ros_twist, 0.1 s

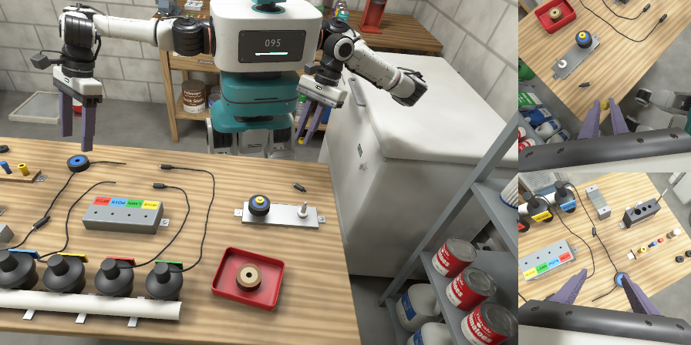R 321 -550 137, 22 -26 -94, -77 -63 -1, 83. L 365 53 112, 20 -28 -94, -82 -57 0, 21. Base. Camera 1045 -279 647, -70 22 -68, 23 97 7

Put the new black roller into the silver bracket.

right_twist: {linear: {x: -0.144, y: -0.137, z: -0.058}, angular: {x: -0.02, y: 0.05, z: -0.41}}
right_gripper: {position: 0.083}
left_twist: {linear: {x: 0.000, y: 0.000, z: 0.000}, angular: {x: 0.00, y: 0.00, z: 0.00}}
left_gripper: {position: 0.000}
cmd_vel: {linear: {x: 0.000, y: 0.000}, angular: {z: 0.00}}
